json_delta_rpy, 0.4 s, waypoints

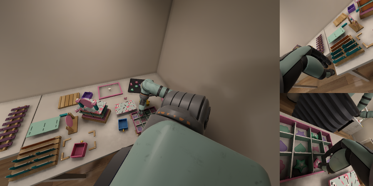R 204 -387 45, 0 0 -100, -17 99 0, 7, tips 13 26 104, 13 53 106, 6 37 62. L 423 238 195, 0 0 -100, -93 38 0, 14, tips 13 -26 105, 17 -52 106, 3 -52 106. Base. Head -59 46. Camera 64 -70 638, 31 -59 -75, -85 -52 5

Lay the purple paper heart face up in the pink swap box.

{"right": {"position": {"x": 9.7, "y": -34.7, "z": 36.4}, "rotation": {"roll": -0.1, "pitch": 0.1, "yaw": -8.9}, "grip": 0.12, "thumb": {"thumb_x": 0.0, "thumb_y": -2.0, "thumb_z": 0.0}, "index": {"index_x": 0.0, "index_y": 2.0, "index_z": 0.0}, "middle": {"middle_x": 0.0, "middle_y": 0.0, "middle_z": 1.0}}, "left": {"position": {"x": 0.0, "y": -0.2, "z": 0.1}, "thumb": {"thumb_x": 0.0, "thumb_y": 0.2, "thumb_z": 0.0}, "index": {"index_x": 0.0, "index_y": -0.7, "index_z": 0.0}}, "head": {"pan": 0.1, "tilt": 0.0}}
